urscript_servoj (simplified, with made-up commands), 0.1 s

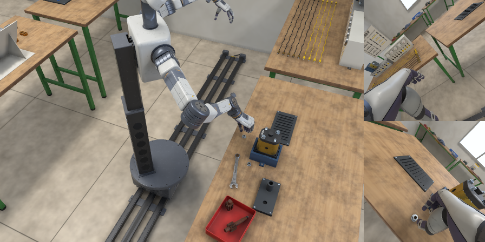R joints 26 87 -60 121 26 -53 89, 424 -442 58, 0 0 -100, 89 -46 0, 13, tips 15 27 125, 15 66 126, 6 44 74, -10 41 66, -21 39 60. L joints 60 53 -41 65 87 -75 -40, 646 425 217, 0 0 -100, -76 65 0, 96, tips 15 10 123, 21 -103 125, 4 -104 126, -13 -104 122, -29 -103 103. Torso joints 815. Base. Camera -216 -1457 1372, 19 66 -73, 95 -30 -3
right: servoj([0.4484, 1.5247, -1.0552, 2.1043, 0.4456, -0.9321, 1.5581])
right: rq_move(220)
right: set_thumb([0.015, 0.027, 0.125])
right: set_index([0.015, 0.066, 0.126])
right: set_middle([0.006, 0.044, 0.074])
right: set_ring([-0.010, 0.041, 0.066])
right: set_little([-0.021, 0.039, 0.060])
left: servoj([1.0535, 0.9337, -0.7073, 1.1379, 1.5150, -1.3094, -0.7015])
left: rq_move(0)
left: set_thumb([0.015, 0.010, 0.123])
left: set_index([0.021, -0.103, 0.125])
left: set_middle([0.004, -0.104, 0.126])
left: set_ring([-0.013, -0.104, 0.122])
left: set_little([-0.029, -0.103, 0.103])
set_torso([0.815])
set_base([0.000, 0.000, 0.0000])

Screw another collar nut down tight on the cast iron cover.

right: servoj([0.4475, 1.5190, -1.0552, 2.1026, 0.4456, -0.9414, 1.5586])
right: set_thumb([0.016, 0.027, 0.125])
right: set_index([0.016, 0.067, 0.126])
right: set_ring([-0.010, 0.041, 0.065])
right: set_little([-0.021, 0.039, 0.059])
left: set_middle([0.004, -0.105, 0.126])
left: set_little([-0.028, -0.103, 0.103])
set_base([0.000, 0.000, 0.0004])
